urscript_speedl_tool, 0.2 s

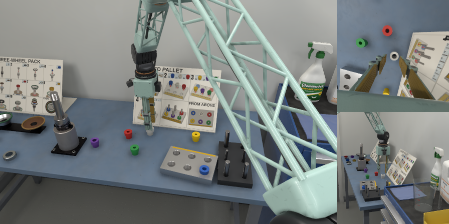R -101 738 1003, 2 100 -3, 17 2 98, 52. Base. Camera 816, -1 56 83, 100 2 0

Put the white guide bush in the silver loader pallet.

speedl(in_tool([0.017, 0.013, 0.026, 0.00, 0.00, 0.00]), a=5)
rq_move(180)
set_base([0.000, 0.000, 0.00])
